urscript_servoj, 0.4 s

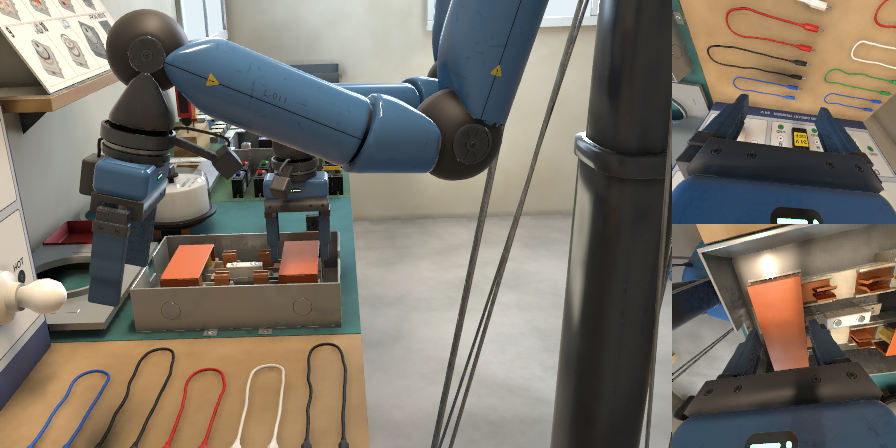R joints -33 -3 99 0 -96 124, 363 -31 79, 0 0 -100, 100 -1 0, 67. L joints 11 10 106 0 -101 -11, 525 305 203, 24 5 -97, -1 100 5, 94. Torso joints 845. Base. Camera 303 926 475, 0 -94 -35, -100 1 -3
servoj([-0.5795, -0.0523, 1.7317, -0.0001, -1.6783, 2.1558]) # right
rq_move(73) # right
servoj([0.1984, 0.1661, 1.8447, -0.0007, -1.7625, -0.1977]) # left
rq_move(0) # left
set_torso([0.845])
set_base([0.000, 0.000, 0.0000])

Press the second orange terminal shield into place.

servoj([-0.5794, -0.0515, 1.7548, 0.0000, -1.7022, 2.1558]) # right
set_base([0.000, 0.000, -0.0003])
